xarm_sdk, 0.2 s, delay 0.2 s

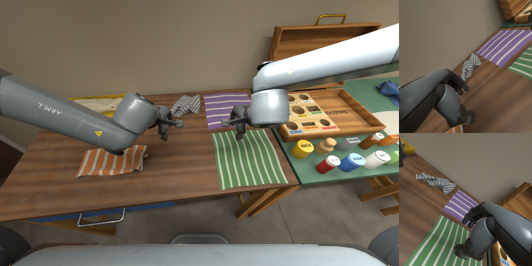R 469 -132 996, 1 -1 -100, 100 1 1, 50, tips 17 13 123, 27 80 125, 6 80 124, -16 80 121. L 471 120 989, 1 0 -100, -100 0 -1, 50, tips 17 -13 124, 27 -80 125, 6 -80 125, -16 -80 121. Base. Head 0 52. Camera 125 0 1415, 62 0 -79, 0 -100 0
right.set_servo_cartesian([468.8, -131.9, 995.6, 179.6, 0.7, 90.8])
right.set_gripper_position(445)
right.move_thumb(17.0, 13.3, 123.2)
right.move_index(26.6, 80.0, 124.7)
right.move_middle(5.6, 80.2, 124.3)
right.move_ring(-15.6, 80.2, 121.1)
left.set_servo_cartesian([471.4, 120.4, 988.8, -179.3, 0.2, -90.1])
left.set_gripper_position(444)
left.move_thumb(17.0, -13.3, 123.5)
left.move_index(26.5, -79.8, 125.0)
left.move_middle(5.6, -80.2, 124.8)
left.move_ring(-15.5, -79.9, 120.6)
base.move(0.0, 0.0, 0.0)
head.move(0.1, 52.0)

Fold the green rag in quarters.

right.set_servo_cartesian([467.0, -170.8, 990.3, 179.6, 0.8, 92.3])
right.move_thumb(17.1, 13.2, 123.2)
right.move_index(26.6, 79.9, 124.0)
right.move_ring(-15.7, 80.4, 121.2)
left.set_servo_cartesian([460.7, 69.9, 983.5, -179.3, 0.0, -88.8])
left.set_gripper_position(447)
left.move_thumb(17.1, -13.1, 123.5)
left.move_index(26.6, -79.9, 125.0)
left.move_middle(5.6, -80.5, 124.8)
left.move_ring(-15.6, -79.9, 120.5)
head.move(0.2, 51.9)
